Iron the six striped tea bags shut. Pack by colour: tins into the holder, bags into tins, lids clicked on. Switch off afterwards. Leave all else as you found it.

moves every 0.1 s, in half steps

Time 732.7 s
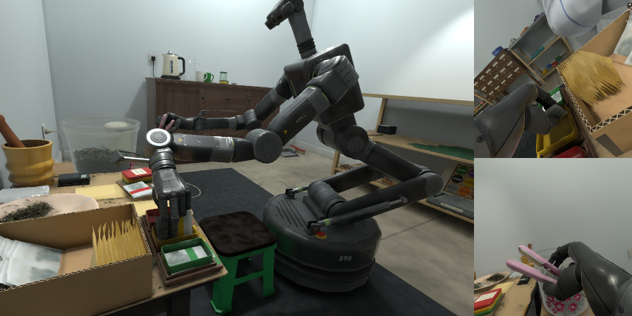C517 R419561545468538413421439502036t514520624i524571625m506570625r490541561l478540556e526554609 L468589378515596475453529584004t515462624i523443625m506443625r490460562l478460555e525550437

L496496511507500504500t500506501i501495501m500495501r500502503l500501504
L495494513505500503500i500496500r500500502l501501504
L495494513504500502500t500504500i500497500m500497500
L492494514503500504500i500498500m500498500r500499501
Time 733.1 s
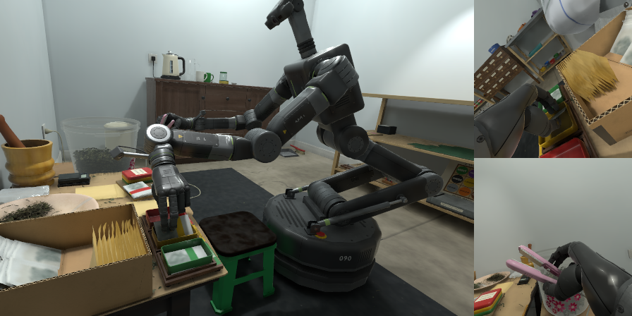C517 R419562545468538413421439502036t514520624i524571625m506570625r490541561l478540556e526554609 L467587380513597479452525584015t515468624i523438626m506438626r490461564l479461559e524550438

L492496514t500502500i500498500m500498500r500499501
L494496515504500502500t500502500i500498500m500498500r500499501
L495492513i500498500
L496478507
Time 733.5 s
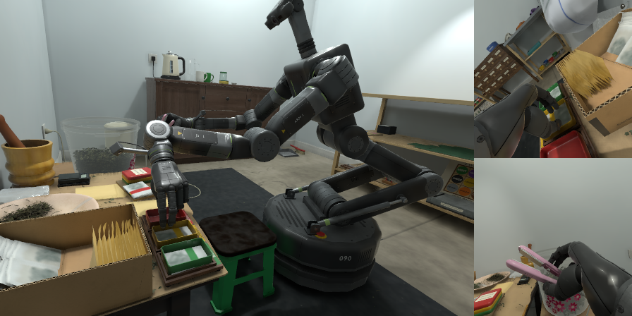C517 R419562545468538413421439502036t514520624i524571625m506570625r490541561l478540556e526554609 L465586383511597481452523585019t515470624i524436626m506436626r491460565l479461560e523549440

L499466502m500499500
L503470499
L503482499
hold
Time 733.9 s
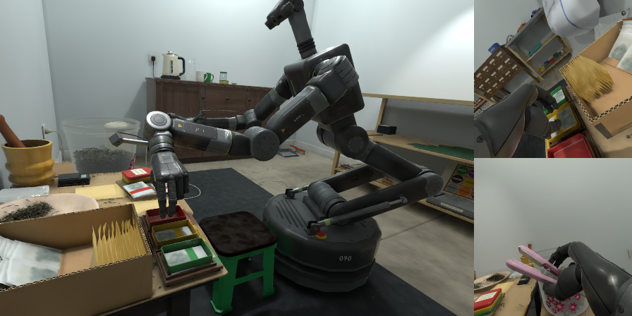C517 R419562545468538413421439502036t514520624i524571625m506570625r490541561l478540556e526554609 L465580383511597480452523585020t515470624i524436626m506435626r491460566l479461560e523549439

hold
hold
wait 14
L499470511500506500500
L495444525500512500500t500503500i500498500m500498500
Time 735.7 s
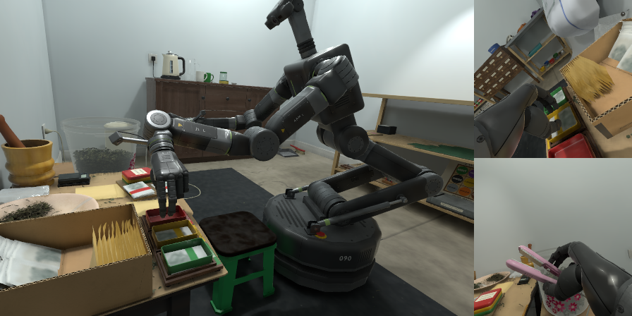C517 R419562545468538413421439502036t514520624i524571625m506570625r490541561l478540556e526554609 L465578384511597480454523586020t515470624i524436626m506435626r491460566l479461560e523549439

L493448542502522501500t500508500i500492500m500492500
L492472552503530499500t500513500i500487500m500487500
L490488563501534498500t501512500i500488500m500488500
L487496568500536500500
